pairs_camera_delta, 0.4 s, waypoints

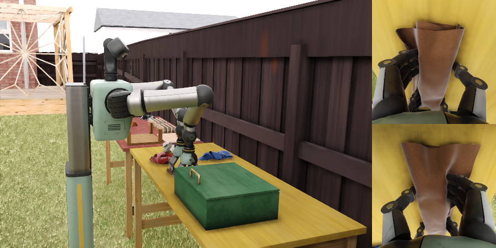R 12 289 1829, -3 98 18, -95 3 -31, 61, tips 0 -44 145, 23 33 146, 0 34 147, -23 34 147. L -30 263 1965, -4 98 17, 95 -2 32, 68, tips 0 47 145, 23 -38 147, 0 -39 147, -23 -40 146. Base. Camera 634, 1 -98 -18

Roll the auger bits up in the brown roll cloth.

R: position x=+0 y=-4 z=+0 rotation rx=+0.0 ry=+0.1 rz=-0.7 grip=-18 thumb thumb_x=+0 thumb_y=+11 thumb_z=-1 index index_x=+0 index_y=-4 index_z=-1 middle middle_x=+0 middle_y=-7 middle_z=-1 ring ring_x=+0 ring_y=-5 ring_z=-1 | L: position x=+0 y=-4 z=-1 rotation rx=-0.2 ry=-0.2 rz=-0.1 grip=-17 thumb thumb_x=+0 thumb_y=-10 thumb_z=-1 index index_x=+0 index_y=+5 index_z=-1 middle middle_x=+0 middle_y=+6 middle_z=-1 ring ring_x=+0 ring_y=+6 ring_z=-1 | base forward=+0 left=+0 turn_left=-0.1
